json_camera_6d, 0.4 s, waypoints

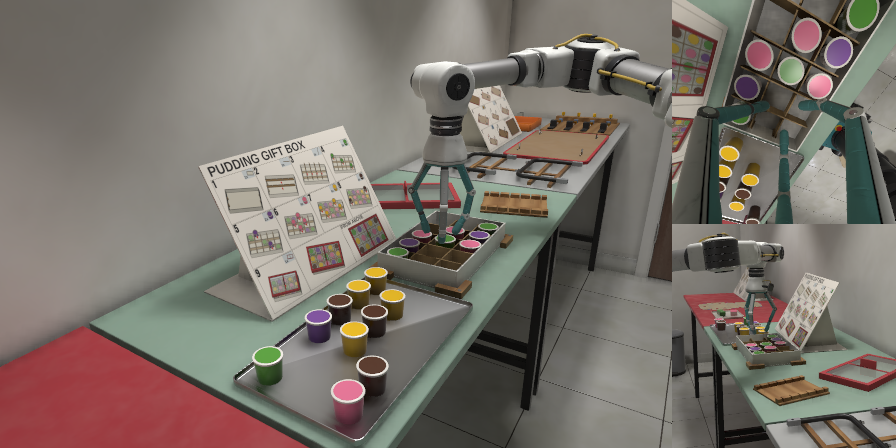R 215 16 1017, 4 93 37, 77 21 -61, 51, tips 0 -32 199, 28 16 200, -28 16 199. Base. Camera 482, -4 -93 -37
{"arm": {"position": [0.215, 0.016, 1.017], "rotation": [0.640, -0.308, 0.704, 0.768, 0.210, -0.606], "gripper": 0.051, "thumb": [0.000, -0.032, 0.199], "index": [0.028, 0.016, 0.200], "middle": [-0.028, 0.016, 0.199]}, "base": [0.000, 0.000, 0.000]}

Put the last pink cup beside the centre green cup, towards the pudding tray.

{"arm": {"position": [0.142, 0.075, 0.876], "rotation": [0.725, -0.278, 0.630, 0.687, 0.243, -0.685], "gripper": 0.052, "thumb": [0.000, -0.032, 0.199], "index": [0.028, 0.016, 0.199], "middle": [-0.028, 0.016, 0.199]}, "base": [0.000, 0.000, 0.000]}
